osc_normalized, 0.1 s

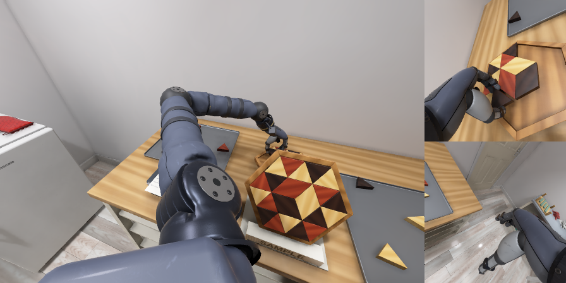R 598 -216 341, 0 0 -100, 100 0 0, 96, tips 15 -12 123, 21 106 124, 4 106 125, -13 107 122, -28 104 102. L 441 576 56, 0 0 -100, -100 6 0, 37, tips 16 -19 124, 24 -71 126, 6 -72 125, -10 -41 63, -22 -40 57. Base. Head 80 37. Camera 66 86 525, 14 78 -61, 98 -18 0

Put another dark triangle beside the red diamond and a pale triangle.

[0.000, 0.000, 0.000, 0.000, 0.000, 0.000, -1.00, 0.000, 0.000, 0.000, 0.000, 0.000, 0.000, 0.000, 0.000, 0.000, 0.000, 0.000, 0.000, 0.000, 0.000, 0.000, 0.000, 0.000, 0.000, 0.000, 0.000, 0.000, 0.53, -0.003, -0.023, -0.003, 0.000, 0.000, 0.000, -0.002, 0.006, -0.003, 0.000, 0.000, 0.000, 0.000, 0.000, 0.000, 0.000, 0.000, 0.000, 0.000, 0.000]
